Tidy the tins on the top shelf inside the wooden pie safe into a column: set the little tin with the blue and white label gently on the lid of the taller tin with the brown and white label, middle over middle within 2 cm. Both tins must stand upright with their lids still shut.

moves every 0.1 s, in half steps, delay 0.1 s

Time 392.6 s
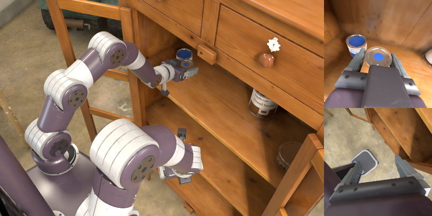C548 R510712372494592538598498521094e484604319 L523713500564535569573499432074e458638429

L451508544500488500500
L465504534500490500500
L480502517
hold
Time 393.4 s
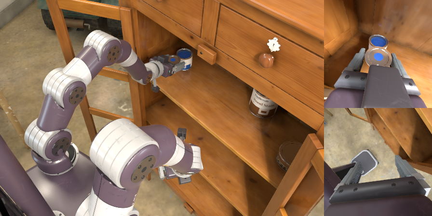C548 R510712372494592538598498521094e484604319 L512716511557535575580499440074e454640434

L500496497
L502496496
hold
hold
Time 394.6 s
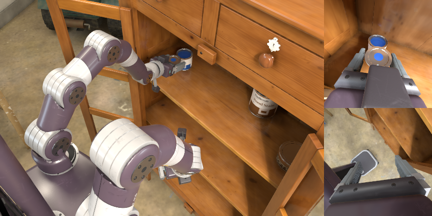C548 R510712372494592538598498521094e484604319 L512715511557535575580499440074e455640434

hold
hold
hold
hold
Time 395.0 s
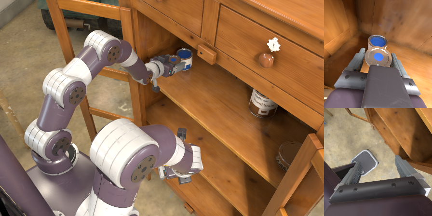C548 R510712372494592538598498521094e484604319 L512715511557535575580499440074e455640434

hold
hold
hold
hold
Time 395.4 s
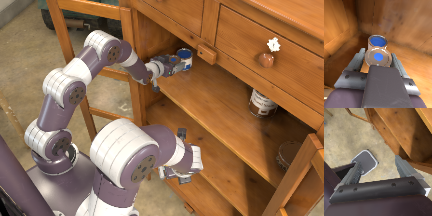C548 R510712372494592538598498521094e484604319 L512715511557535575580499440074e455640434

hold
hold
hold
hold
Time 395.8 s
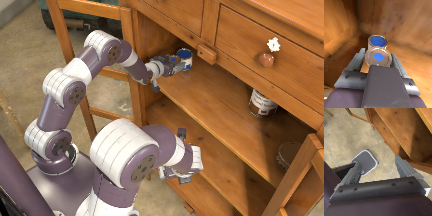C548 R510712372494592538598498521094e484604319 L512715511557535575580499440074e455640434

hold
hold
hold
hold
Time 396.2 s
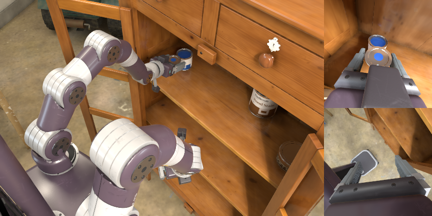C548 R510712372494592538598498521094e484604319 L512715511557535575580499440074e455640434

hold
hold
hold
hold
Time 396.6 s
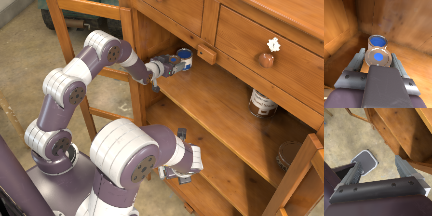C548 R510712372494592538598498521094e484604319 L512715511557535575580499440074e455640434

hold
hold
hold
hold
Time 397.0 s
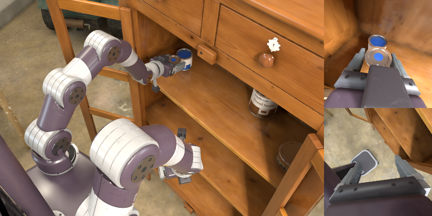C548 R510712372494592538598498521094e484604319 L512715511557535575580499440074e455640434

hold
hold
hold
hold
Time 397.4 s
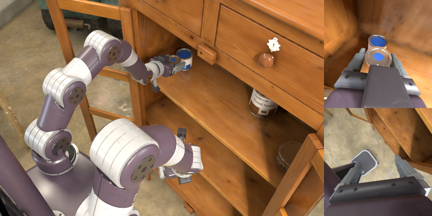C548 R510712372494592538598498521094e484604319 L512715511557535575580499440074e455640434

hold
hold
hold
hold
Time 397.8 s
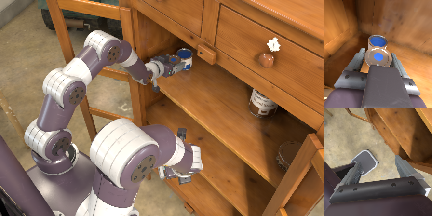C548 R510712372494592538598498521094e484604319 L512715511557535575580499440074e455640434

hold
hold
hold
hold
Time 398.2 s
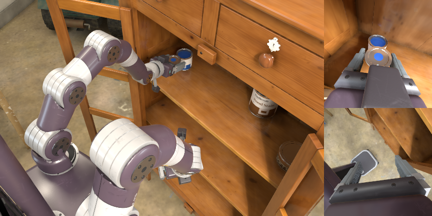C548 R510712372494592538598498521094e484604319 L512715511557535575580499440074e455640434

hold
hold
L511500514501500502500
L522502533
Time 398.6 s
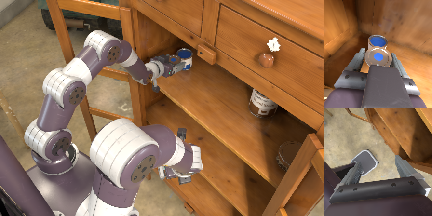C548 R510712372494592538598498521094e484604319 L512715511557535575580499440074e455640434

L527502540
L528502537
L525500534
L523498530
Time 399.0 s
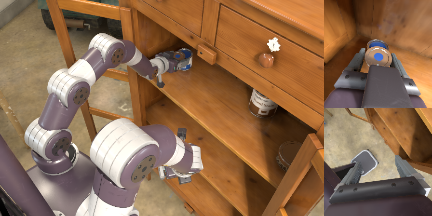C548 R510712372494592538598498521094e484604319 L518716519556535575580500440074e457645437

L520498527
L518498524
L514498519
L514496515
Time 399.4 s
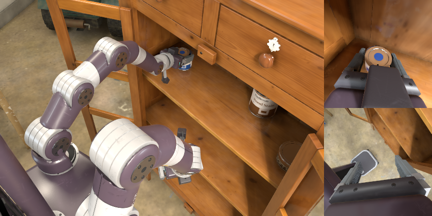C548 R510712372494592538598498521094e484604319 L522717525556535575580500440074e459651440

L510498510
L506498508
L502496503
hold
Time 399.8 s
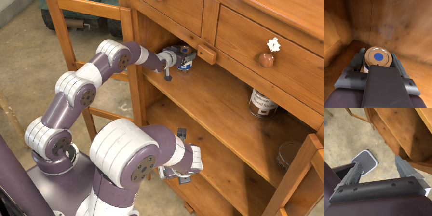C548 R510712372494592538598498521094e484604319 L525717528556535575580500440074e460653441

L500498497
hold
hold
hold
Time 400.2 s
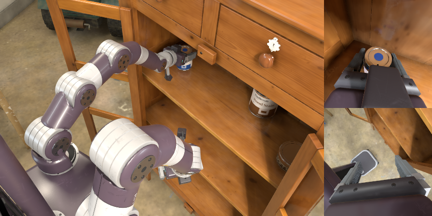C548 R510712372494592538598498521094e484604319 L525716529556535575580500440074e460654441

hold
hold
L499498498
hold
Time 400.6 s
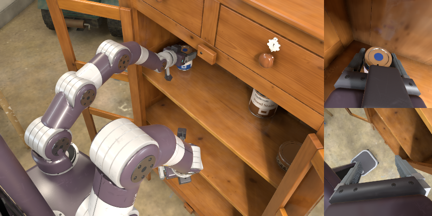C548 R510712372494592538598498521094e484604319 L525716529556535575580500440074e460654441

hold
hold
hold
hold
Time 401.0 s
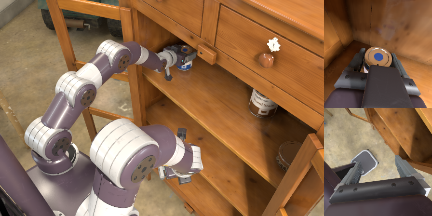C548 R510712372494592538598498521094e484604319 L525716529556535575580500440074e460654441

hold
hold
hold
hold
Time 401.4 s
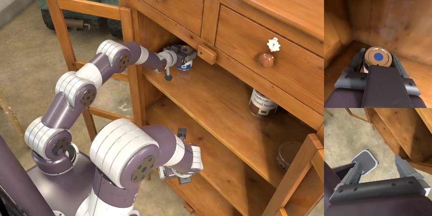C548 R510712372494592538598498521094e484604319 L525716529556535575580500440074e460654441

hold
hold
hold
hold
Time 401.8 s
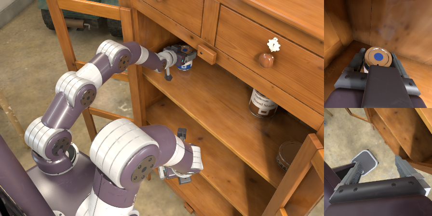C548 R510712372494592538598498521094e484604319 L525716529556535575580500440074e460654441

hold
hold
hold
hold
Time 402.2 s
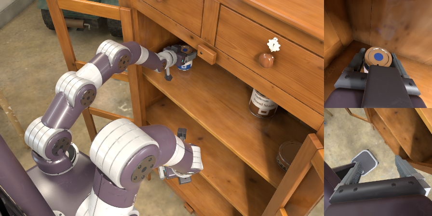C548 R510712372494592538598498521094e484604319 L525716529556535575580500440074e460654441

hold
hold
hold
hold
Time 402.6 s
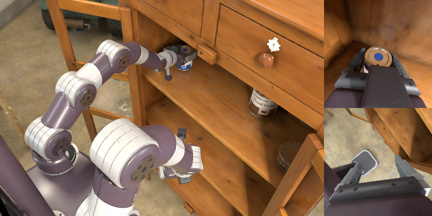C548 R510712372494592538598498521094e484604319 L525716529556535575580500440074e460654441

hold
hold
hold
hold
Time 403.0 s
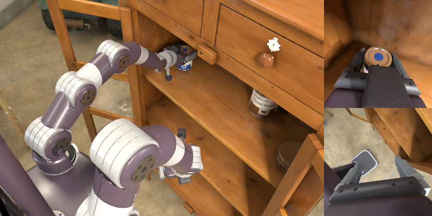C548 R510712372494592538598498521094e484604319 L525716529556535575580500440074e460654441

hold
hold
hold
hold
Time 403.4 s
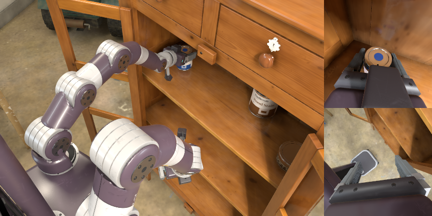C548 R510712372494592538598498521094e484604319 L525716529556535575580500440074e460654441

hold
hold
hold
hold
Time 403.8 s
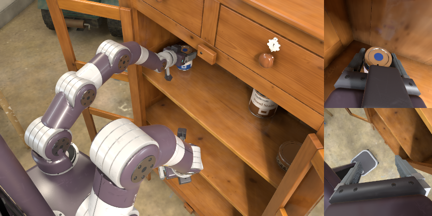C548 R510712372494592538598498521094e484604319 L525716529556535575580500440074e460654441

hold
hold
hold
hold
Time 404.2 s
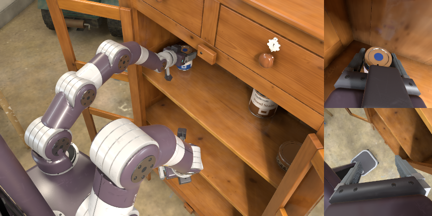C548 R510712372494592538598498521094e484604319 L525716529556535575580500440074e460654441

hold
hold
hold
hold
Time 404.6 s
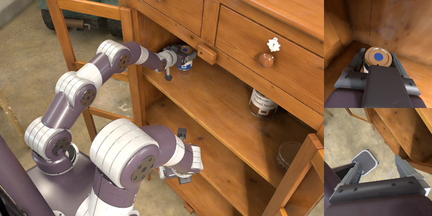C548 R510712372494592538598498521094e484604319 L525716529556535575580500440074e460654441

hold
hold
hold
hold
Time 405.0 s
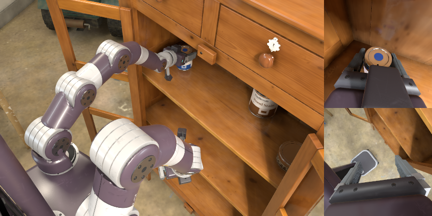C548 R510712372494592538598498521094e484604319 L525716529556535575580500440074e460654441

hold
hold
hold
hold
